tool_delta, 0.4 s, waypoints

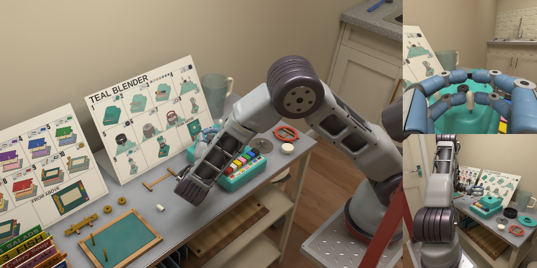R 81 767 939, 34 3 94, 94 0 -34, 5, tips 19 -11 130, 18 11 131, -18 13 131, -18 -12 131. Base. Camera 924, 2 63 77, 100 -2 0

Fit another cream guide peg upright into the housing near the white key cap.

R497501506500501499499t500500500i500500500m500491495r500508496 B500500500
